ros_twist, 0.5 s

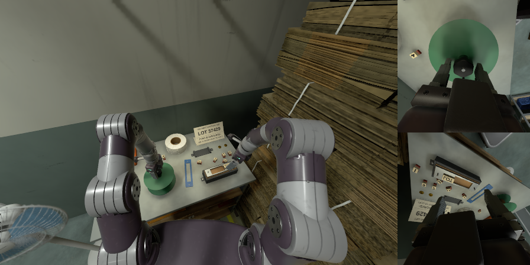R 439 -180 241, 13 24 -96, -85 53 2, 94. L 423 251 140, 0 0 -100, -99 15 0, 58. Base. Camera 25 1 859, 72 1 -70, 1 -100 0

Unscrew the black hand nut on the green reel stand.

right_twist: {linear: {x: 0.000, y: 0.000, z: 0.000}, angular: {x: 0.00, y: 0.00, z: 0.00}}
right_gripper: {position: 0.094}
left_twist: {linear: {x: 0.001, y: -0.001, z: 0.000}, angular: {x: 0.00, y: 0.01, z: -0.94}}
left_gripper: {position: 0.058}
cmd_vel: {linear: {x: 0.000, y: 0.000}, angular: {z: 0.000}}
